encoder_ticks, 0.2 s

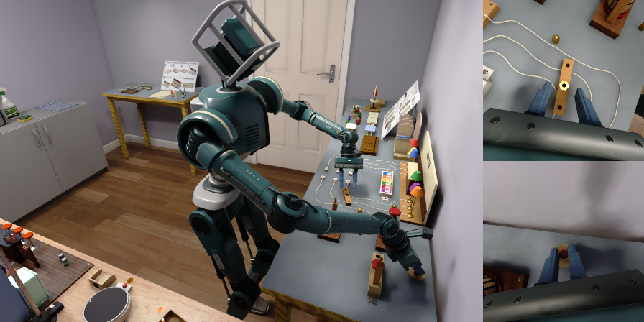R joints 66 16 -87 53 -125 38 29, 682 -92 34, 57 21 -79, 35 -94 0, 16. L joints 24 63 -42 102 -93 60 -52, 424 263 53, 15 -50 -85, -96 -28 0, 42. Torso joints 462. Base. Camera 508 -875 777, -41 78 -48, 90 43 -6
2794,2233,1058,2646,629,2479,2374,16,2324,2759,1569,3210,989,2735,1451,42,462,0,0,2048

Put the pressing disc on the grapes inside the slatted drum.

2795,2233,1058,2646,629,2479,2374,0,2324,2759,1569,3210,989,2735,1451,42,462,0,0,2048
